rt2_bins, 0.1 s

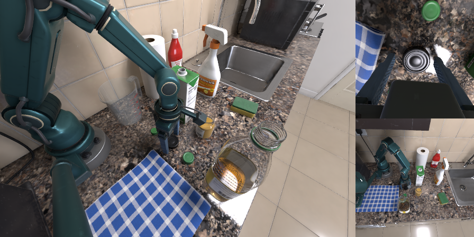R 207 -190 927, 0 0 -100, 96 28 0, 68. Camera 58 -350 1311, 48 42 -77, 66 -75 0

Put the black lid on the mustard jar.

0 128 128 128 128 128 128 38
